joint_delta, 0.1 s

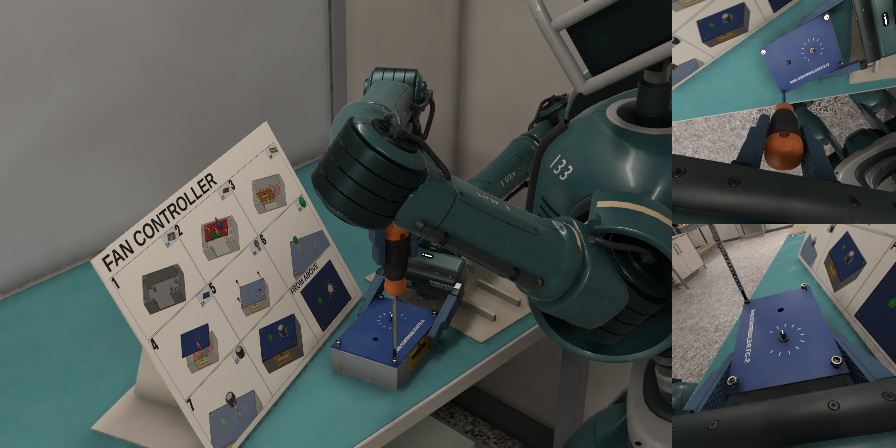R joints 34 59 -70 128 -101 20 -31, 333 -33 880, 22 89 -39, 97 -24 0, 100. L joints 129 29 -104 121 -58 79 32, 316 70 1062, -1 1 -100, -80 -60 0, 33. Torso joints 373. Base. Camera 42 1240 1783, 25 -83 -49, -96 -28 -2

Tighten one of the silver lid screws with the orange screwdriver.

R499500499499498499500490 L546487451499529465762467 T501 B500500500
